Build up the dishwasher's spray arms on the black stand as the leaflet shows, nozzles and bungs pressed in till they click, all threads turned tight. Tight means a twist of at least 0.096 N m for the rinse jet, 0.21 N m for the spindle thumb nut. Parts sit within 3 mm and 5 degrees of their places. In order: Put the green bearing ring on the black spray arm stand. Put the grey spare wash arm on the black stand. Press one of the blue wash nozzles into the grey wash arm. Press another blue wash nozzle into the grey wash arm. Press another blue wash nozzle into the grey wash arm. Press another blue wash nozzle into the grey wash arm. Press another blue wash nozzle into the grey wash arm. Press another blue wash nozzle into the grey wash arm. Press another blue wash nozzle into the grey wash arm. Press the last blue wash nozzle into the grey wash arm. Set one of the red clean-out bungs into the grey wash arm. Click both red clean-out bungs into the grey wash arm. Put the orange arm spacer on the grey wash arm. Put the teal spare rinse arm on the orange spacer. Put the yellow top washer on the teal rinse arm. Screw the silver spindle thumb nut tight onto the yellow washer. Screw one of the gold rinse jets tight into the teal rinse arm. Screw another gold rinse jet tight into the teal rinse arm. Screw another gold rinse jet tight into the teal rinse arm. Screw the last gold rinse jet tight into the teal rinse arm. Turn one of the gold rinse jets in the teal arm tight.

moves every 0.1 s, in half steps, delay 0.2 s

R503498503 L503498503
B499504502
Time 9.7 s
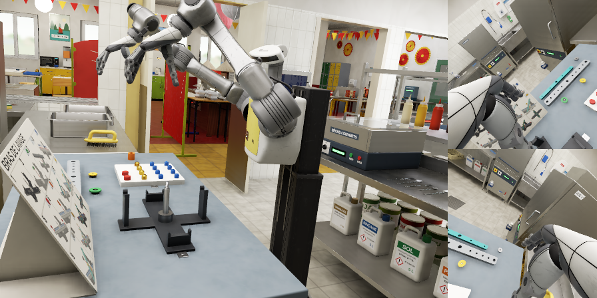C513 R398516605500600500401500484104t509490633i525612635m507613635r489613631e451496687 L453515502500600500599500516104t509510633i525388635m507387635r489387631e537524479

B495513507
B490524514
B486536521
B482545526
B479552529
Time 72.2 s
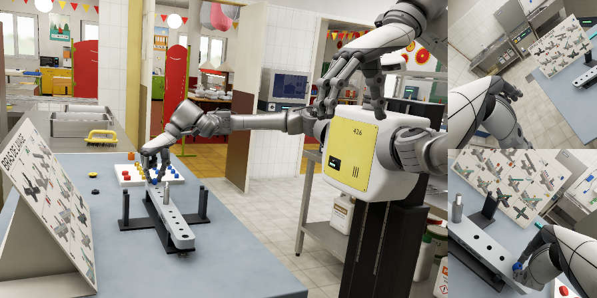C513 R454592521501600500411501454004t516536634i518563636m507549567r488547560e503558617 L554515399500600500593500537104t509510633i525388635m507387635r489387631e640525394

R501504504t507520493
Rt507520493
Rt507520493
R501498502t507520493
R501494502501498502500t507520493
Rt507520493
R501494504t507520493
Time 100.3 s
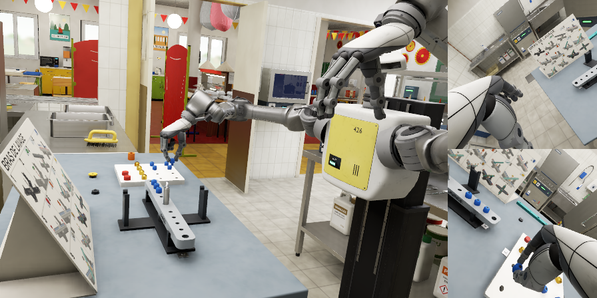C513 R461586564500600500411500455004t516535634i519563635m507547574r489543566e520548657 L554515399500600500593500537104t509510633i525388635m507387635r489387631e641524394

R504482398498498501500t502520493m500500497r500501497
R505484400t502520493m500500497r500501498
R507486399t502520493m500501497
R507490399t502520493r500502499
R506492397t502520493
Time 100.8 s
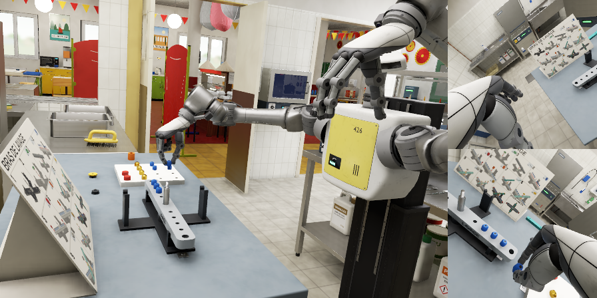C513 R462581536501600500411501454004t516535634i517563635m507548570r489545561e507551632 L554515399500600500593500537104t509510633i525388635m507387635r489387631e641524394

R507494399501498502500t502520493e480494403
R506498402t502520493
R504504413t502520493
R503512428t502520493
R503526456t502520493
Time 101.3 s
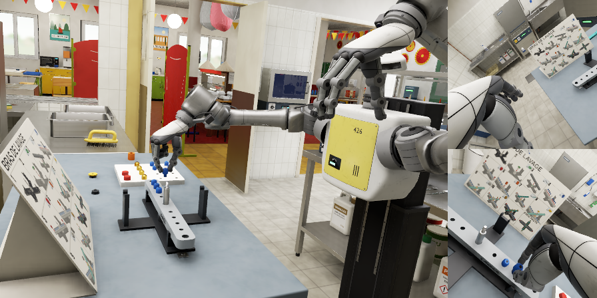C513 R463579507501600501412501453004t516535634i517563635m507549568r489547560e500551605 L554515399500600500593500537104t509510633i525388635m507387635r489387631e641524394

R503538480t502520493
R502536495t502520493
R501526502t502520493
R501514502t502520493
R503504501498500501500t502520493
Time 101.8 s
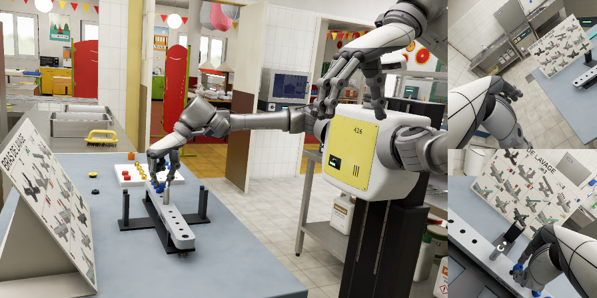C513 R464587495500600501412501453004t516535634i517563635m507549568r489547560e500555594 L554515399500600500593500537104t509510633i525388635m507387635r489387631e641524394

Rt502520493
Rt502520493
Rt502520493i503481493
Rt502520493
R500498504t501520493
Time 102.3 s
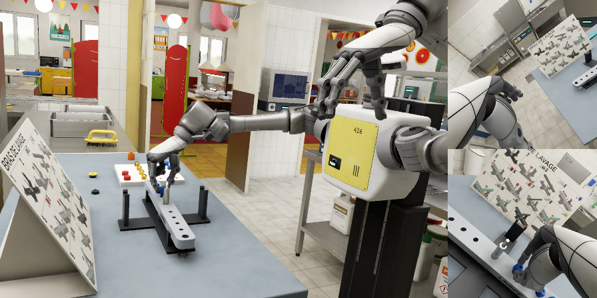C513 R464589495500600500412500453004t516535634i517563635m507549568r489547560e500557594 L554515399500600500593500537104t509510633i525388635m507387635r489387631e641524394

R500498506t502520493
Rt502520493
Rt502520493
Rt501520493
Rt501520493
R501498502t501520493
R499502503t501520493
R499506503t501520493
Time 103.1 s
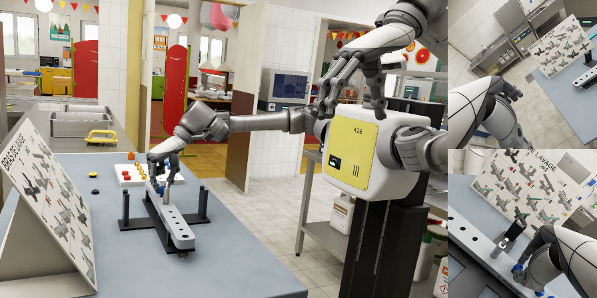C513 R464589496500600500412500453004t516535634i517563635m507548568r489547560e500557595 L554515399500600500593500537104t509510633i525388635m507387635r489387631e641524394

R501508502t501520493
R503506501t501520493
Rt501520493
Rt501520493
Rt501520493
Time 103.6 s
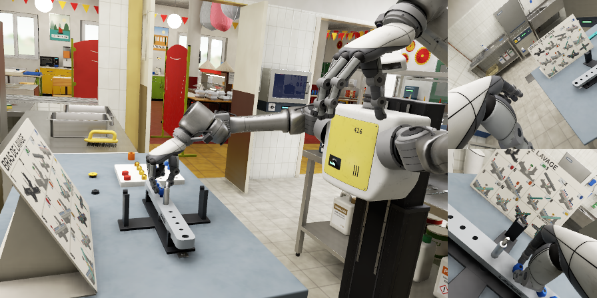C513 R463590495500600500412500453004t516535634i517563635m507548568r489547560e501558595 L555515399500600500593500537104t509510633i525388635m507387635r489387631e641524394

Rt501520493
R501504502t501520493
R501510502t501520493
R501514504t501520493
R501518504t501520493
R500518504t501519493
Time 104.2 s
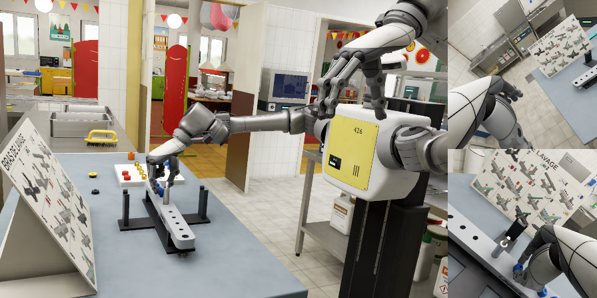C513 R463591495500600500412500453004t516535634i517563635m507548568r489547560e501558595 L555515399500600500593500537104t509510633i525388635m507387635r489387631e641524394

R501520502t501519493
R501516502t501519493
R501506504t501519494
R501498504t501519493
R501498504t501520493
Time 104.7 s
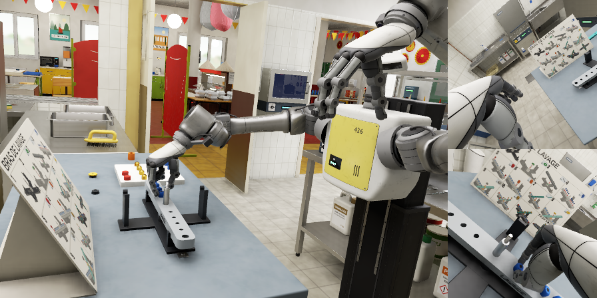C513 R463593495500600500412499453004t516535633i517563635m507548568r489547560e501559595 L555515399500600500593500537104t509510633i525388635m507387635r489387631e641524394

R501498504t501520493
Rt501520493
Rt501520493
Rt501510497i502490496
Rt500499500i500499500
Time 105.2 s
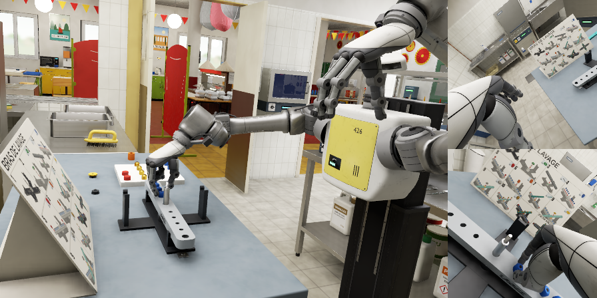C513 R463592495500600500412500453005t516535634i517564635m507548568r489547560e501559595 L554515399500600500593500537104t509510633i525388635m507387635r489387631e641524394

Ri500501500
hold
Rt500500499i500501500
Rt500499500
R501488504t499495500i499505500m500500501
R501472504t499493501i499509500m500500502r500498505e497478499
R499458509t499495501i499507500m500499507r500497507
R497452520t500499500i500503500m500499505r500497507
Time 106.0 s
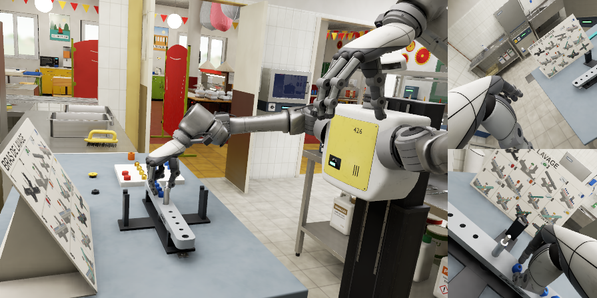C513 R463591496500600500412500453012t515530634i517568635m507548568r489547561e501559595 L554515399500600500593500537104t509510633i525388635m507387635r489387631e641524394

R493460543t500501500m500499507r500499505
R486472570m500500506r500500504
R480486589m500500505
R477492598
R479494602
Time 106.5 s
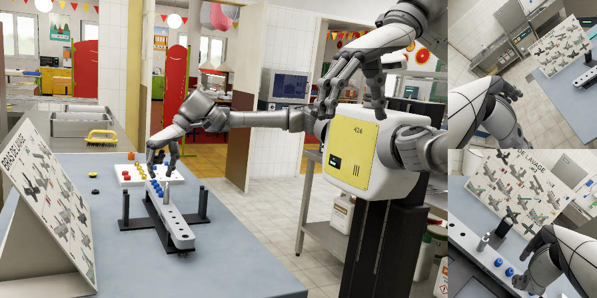C513 R461582504500600500412500453017t515528634i516574636m507547577r489543570e500553603 L554515399500600500593500537104t509510633i525388635m507387635r489387631e641524394

R479496602e517488585
R479500602502502499500
R479502602
R479506602
R477508603
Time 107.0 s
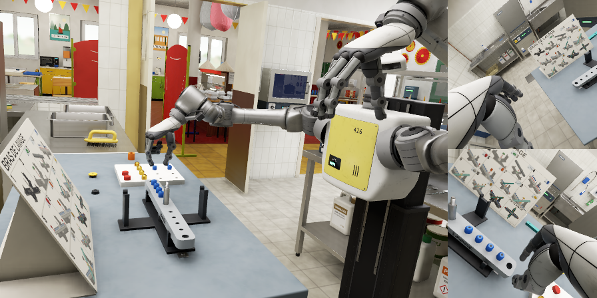C513 R454581534499600500411500454016t515528634i516574636m507547579r489544571e505551627 L554515399500600500593500537104t509510633i525388635m507387635r489387631e641524394

R477510603
R479510602
R480514601
R480514600
R480516600e539480554
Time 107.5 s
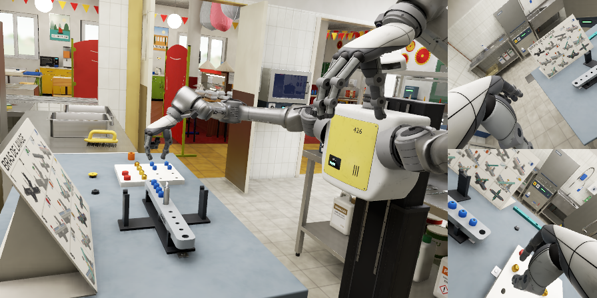C513 R448584562500600500411500454016t515528634i516574636m507547579r489544571e514549648 L554514399500600500593500537104t509510633i525388635m507387635r489387631e641524394

R479518598499502498500
R481524586
R488532564
R493542539
R496552518
